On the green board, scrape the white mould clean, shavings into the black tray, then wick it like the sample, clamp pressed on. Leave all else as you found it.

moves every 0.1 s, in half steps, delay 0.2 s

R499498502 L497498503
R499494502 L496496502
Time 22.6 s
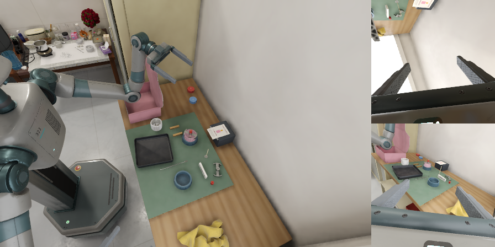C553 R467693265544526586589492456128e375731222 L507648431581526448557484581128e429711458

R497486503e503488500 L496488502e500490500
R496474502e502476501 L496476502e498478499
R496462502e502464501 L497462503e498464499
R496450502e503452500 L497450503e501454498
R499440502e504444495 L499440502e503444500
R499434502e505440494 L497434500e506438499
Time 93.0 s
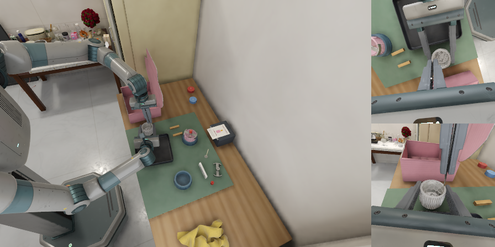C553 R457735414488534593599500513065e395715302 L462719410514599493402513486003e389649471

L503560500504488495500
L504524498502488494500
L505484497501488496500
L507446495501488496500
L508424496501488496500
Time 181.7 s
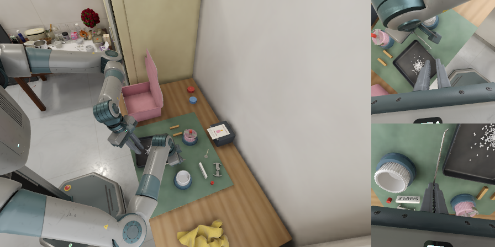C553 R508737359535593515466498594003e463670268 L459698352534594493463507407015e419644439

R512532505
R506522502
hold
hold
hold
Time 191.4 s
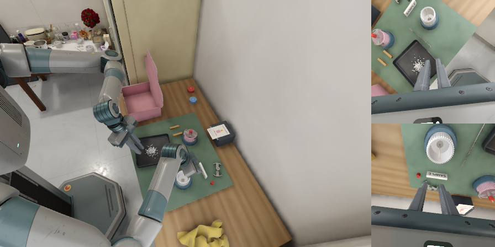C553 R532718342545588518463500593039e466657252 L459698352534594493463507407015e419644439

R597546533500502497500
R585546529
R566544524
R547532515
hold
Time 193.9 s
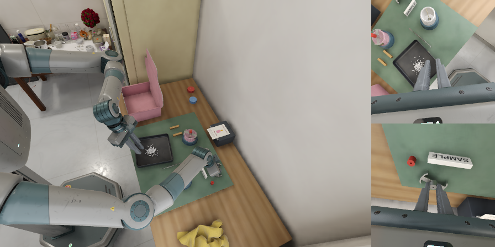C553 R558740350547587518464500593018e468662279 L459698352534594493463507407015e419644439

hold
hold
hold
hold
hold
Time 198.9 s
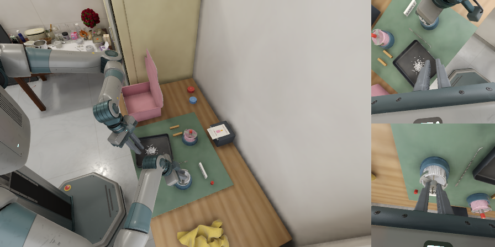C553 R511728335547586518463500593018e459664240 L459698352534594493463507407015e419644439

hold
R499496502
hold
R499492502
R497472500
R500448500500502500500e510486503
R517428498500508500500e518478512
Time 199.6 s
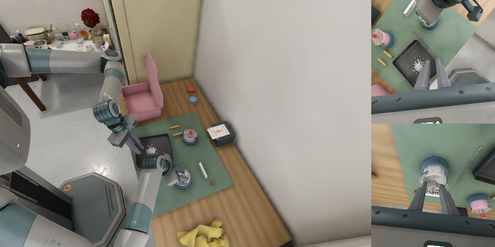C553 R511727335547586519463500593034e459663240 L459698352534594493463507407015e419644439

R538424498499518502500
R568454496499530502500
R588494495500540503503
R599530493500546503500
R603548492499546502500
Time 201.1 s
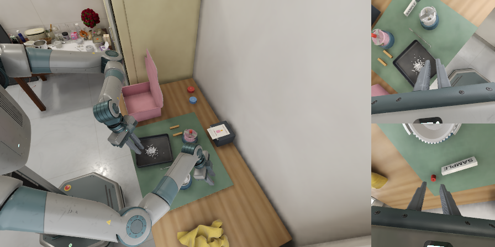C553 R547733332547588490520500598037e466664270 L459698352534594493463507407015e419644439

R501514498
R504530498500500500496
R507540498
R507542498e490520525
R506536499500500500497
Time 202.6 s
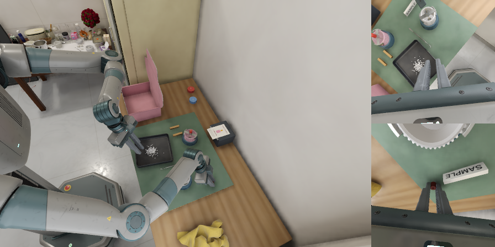C553 R549743331546588490520500598015e464667273 L459698352534594493463507407015e419644439

hold
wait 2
R496474502
R492452501500496500500
R472426503500484500500
R449416505500472500500
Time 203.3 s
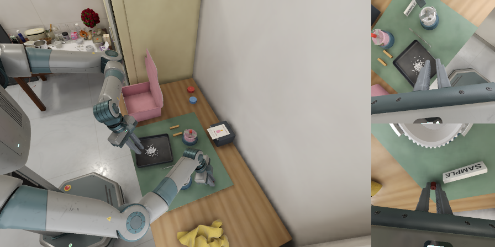C553 R549740331546588490520500598015e465666272 L459698352534594493463507407015e419644439

R424414507500462500500
R407418509500456500500
R397422511500454500500
R393426510499454502500e490480427
R392440512499456502500
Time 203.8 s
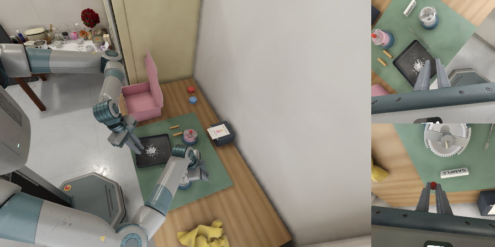C553 R535723333548587503494500600015e465661254 L459698352534594493463507407015e419644439

R393458510499458502500
R404484509500462503500
R421502507500470503500
R449508505
R473506504499490502500
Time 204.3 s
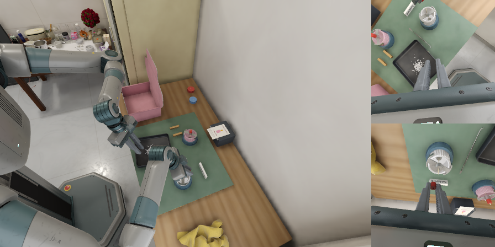C553 R514715334545588516466500594015e462659241 L459698352534594493463507407015e419644439

R490500502
R496498502500498500500
hold
hold
R496504502
R494512501
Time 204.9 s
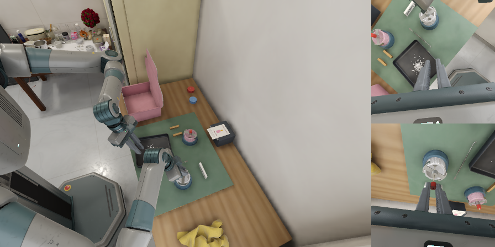C553 R511716335544588518462500592015e461659240 L459698352534594493463507407015e419644439

R494520501
R496522502
R497522500
R497520500
R497520500
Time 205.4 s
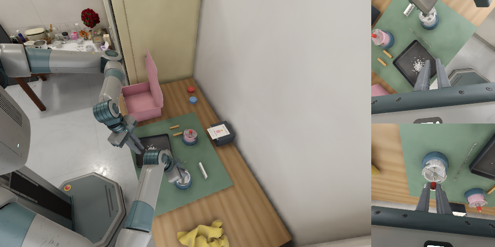C553 R511720335544588518462500592015e460660240 L459698352534594493463507407015e419644439

R496522502
R496520502
R499518502
R499516502
R497520500
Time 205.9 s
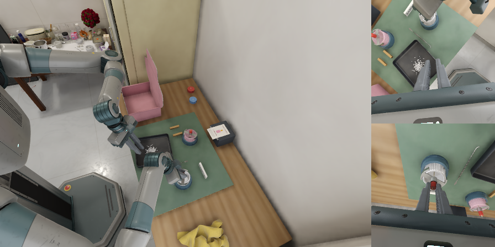C553 R511724335544588518462500592015e459662240 L459698352534594493463507407015e419644439

R497522500
R497526500
R497528500
hold
hold
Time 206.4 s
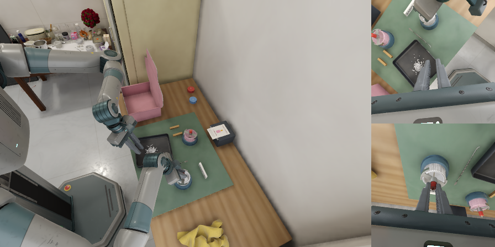C553 R511724335545587519462500592015e459663240 L459698352534594493463507407015e419644439

R497522500
R497518500
R497514500
R496510499
R496506499
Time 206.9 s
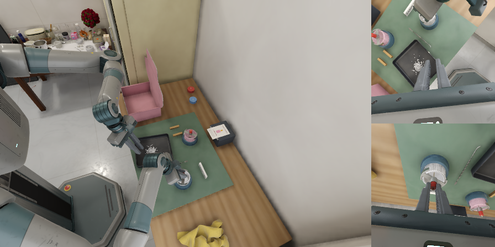C553 R511724335545587519462500592015e459663240 L459698352534594493463507407015e418644439

R496502499
R497498500
R497494500
R497490500
R496486502
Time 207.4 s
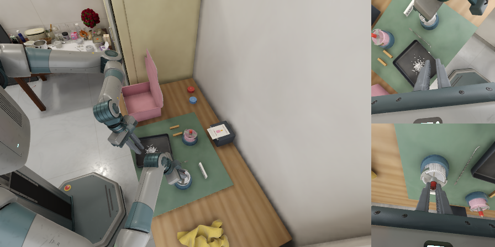C553 R511724335544588519462500592015e460662240 L459698352534594493463507407015e419644439

hold
hold
R497496500
hold
hold
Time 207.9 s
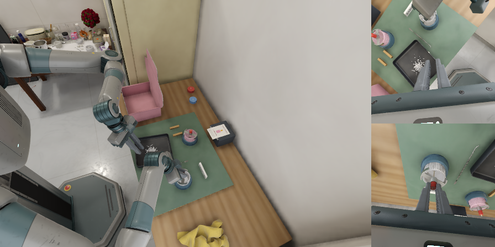C553 R511723335544588518462500592015e460661240 L459698352534594493463507407015e419644439

R497500500
R497504500
R497506500
R497506500
hold
R497500500500502500517
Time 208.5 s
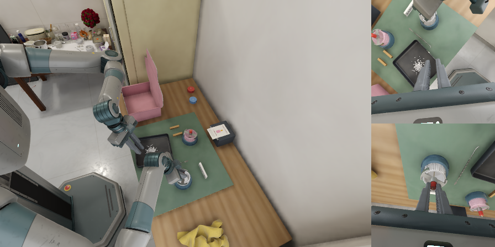C553 R511724335544588518462500592015e460662240 L459698352534594493463507407015e419644439

hold
R497498503
hold
hold
hold
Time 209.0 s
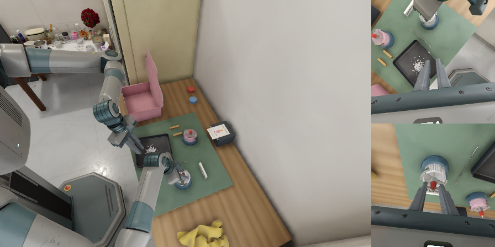C553 R511724335544588518462500593032e460662241 L459698352534594493463507407015e419644439

R497494500
R497472500
R500448497
R507426479
R514418455500498500514 L497498500500500500519
R527426424
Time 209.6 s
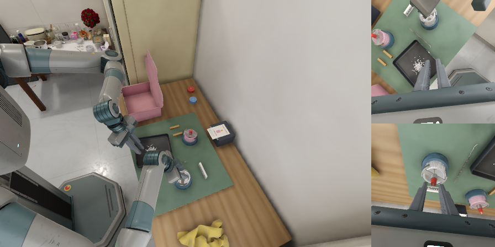C553 R512716333544588518462500593032e461659240 L459698352534594493463507407015e419644439

R535440407500500500527 L497498500500500500526
R534458409
R528468425
R515480453
hold
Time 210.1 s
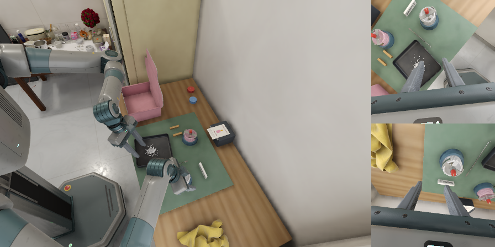C553 R518706317544588518462500593060e458649225 L459698352534594494463507407050e419644439

R499496494
hold
hold
hold
hold
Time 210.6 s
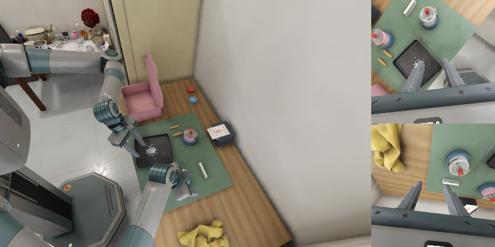C553 R519705314544588518462500593060e457647223 L459698352534594493463507407050e418644439

hold
hold
hold
hold
hold
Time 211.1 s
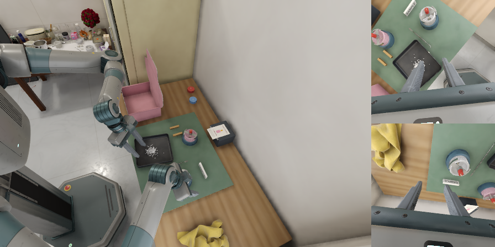C553 R519705314544588518462500593060e457647223 L459698352534594493463507407050e418644439

done
